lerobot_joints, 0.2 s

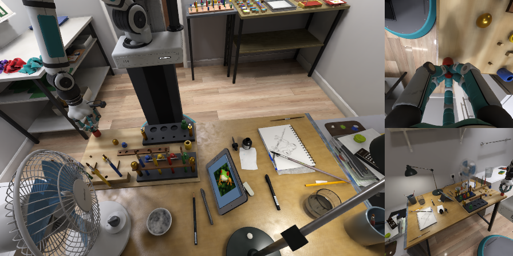R joints 37 31 129 4 16 8, 389 -239 70, 6 -2 -100, 66 -75 6, 11, tips 0 -14 146, 13 -5 146, 8 11 146, -8 10 146, -13 -4 146. Torso joints 698. Base. Camera 964 244 668, -65 -2 -76, 6 100 -7
{"j1.pos": 36.8, "j2.pos": 31.0, "j3.pos": 128.9, "j4.pos": 4.0, "j5.pos": 16.5, "j6.pos": 7.8, "grip.pos": 7, "thumb_x.pos": 0.0, "thumb_y.pos": -13.7, "thumb_z.pos": 145.8, "index_x.pos": 13.1, "index_y.pos": -4.7, "index_z.pos": 146.3, "middle_x.pos": 8.1, "middle_y.pos": 10.8, "middle_z.pos": 146.2, "ring_x.pos": -8.1, "ring_y.pos": 10.4, "ring_z.pos": 146.4, "little_x.pos": -12.9, "little_y.pos": -4.4, "little_z.pos": 145.9, "t1.pos": 698.5, "forward.pos": 0.0, "left.pos": 0.0, "turn_left.pos": 0.0}

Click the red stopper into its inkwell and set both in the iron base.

{"j1.pos": 36.8, "j2.pos": 31.6, "j3.pos": 128.8, "j4.pos": 4.1, "j5.pos": 16.0, "j6.pos": 7.6, "grip.pos": 5, "thumb_x.pos": 0.0, "thumb_y.pos": 4.8, "thumb_z.pos": 133.4, "index_x.pos": -15.2, "index_y.pos": 5.2, "index_z.pos": 125.4, "middle_x.pos": -9.2, "middle_y.pos": -13.2, "middle_z.pos": 125.5, "ring_x.pos": 11.5, "ring_y.pos": -11.9, "ring_z.pos": 125.4, "little_x.pos": 13.1, "little_y.pos": 5.4, "little_z.pos": 124.9, "t1.pos": 698.5, "forward.pos": -0.1, "left.pos": 0.1, "turn_left.pos": 0.0}
